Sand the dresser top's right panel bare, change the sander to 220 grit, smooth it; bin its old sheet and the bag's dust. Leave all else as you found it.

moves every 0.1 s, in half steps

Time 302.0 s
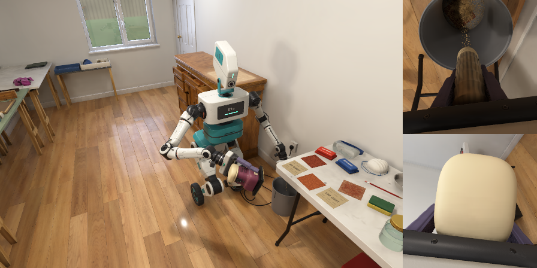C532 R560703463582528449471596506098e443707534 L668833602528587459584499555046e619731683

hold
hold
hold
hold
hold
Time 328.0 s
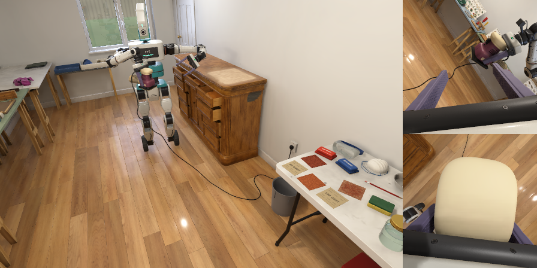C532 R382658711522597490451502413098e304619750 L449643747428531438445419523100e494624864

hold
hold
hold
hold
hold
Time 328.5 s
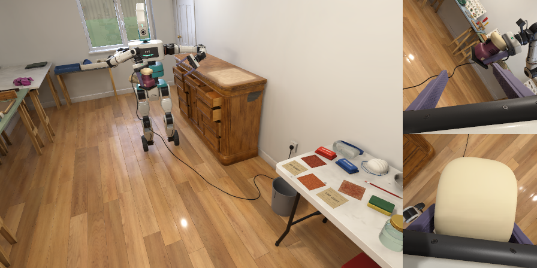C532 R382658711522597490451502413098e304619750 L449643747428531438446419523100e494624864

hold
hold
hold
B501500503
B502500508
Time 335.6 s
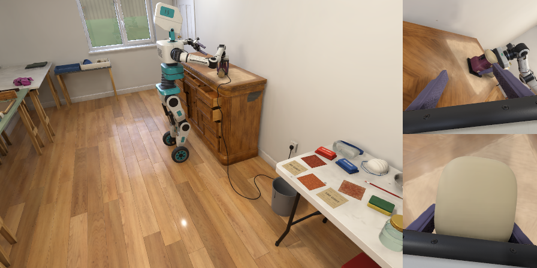C532 R549680859506594533598500482098e520635769 L507643937570531436484419443100e385624968

R499492498
hold
R500500500500500500528
hold
hold
hold
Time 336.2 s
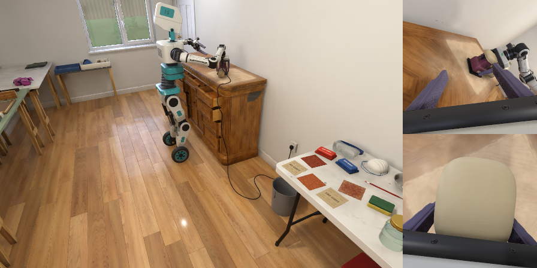C532 R549680859506594533598500482121e520635769 L507643937570531436483419443100e385624968

hold
hold
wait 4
R500502500501500502500
hold
R500502500499500502500
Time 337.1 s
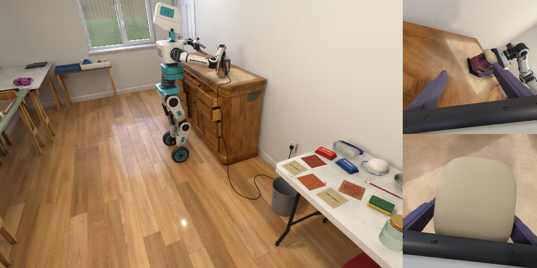C532 R549680859505594534598501482126e520635769 L507643937570531436483419443100e385624968

hold
hold
R500490494
R499476487500498500500
R498458483
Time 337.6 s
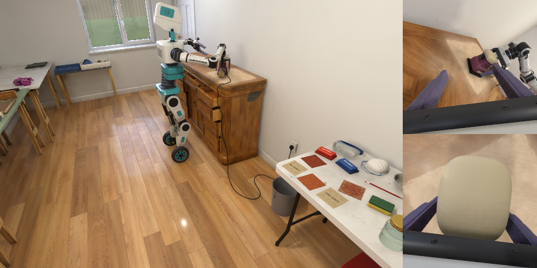C532 R549676857504594533599501483126e520634768 L507643937570531436483419443100e385624968

R497442481
R496430476
R497424472
R497420472
R494420474498500499500
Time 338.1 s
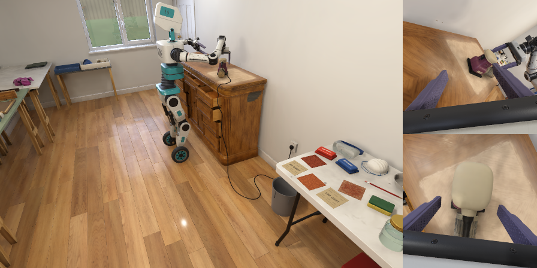C532 R548656850505594534599501483126e521625764 L507643937570531436483419443100e385624968

R495420472
R494426474
R498454483
hold
hold
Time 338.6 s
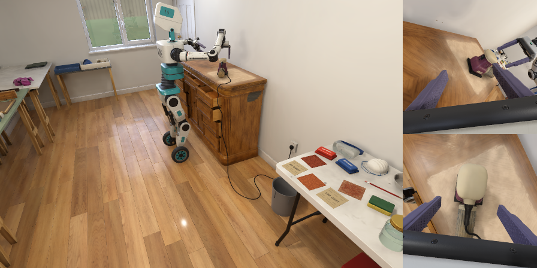C532 R547643846505594533599501483126e521618763 L507643937570531436483419443100e385624968

R499502502
hold
hold
hold
hold
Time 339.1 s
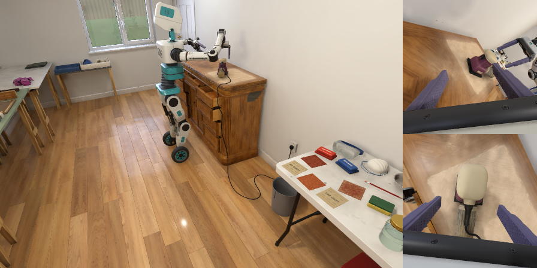C532 R547644846505594533599501483126e521618764 L507643937570531436483419443100e385624968

hold
hold
hold
hold
hold
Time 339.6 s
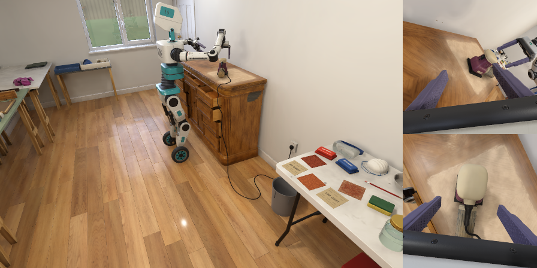C532 R547644846505594533599501483126e521618764 L507643937570531436483419443100e385624968

done
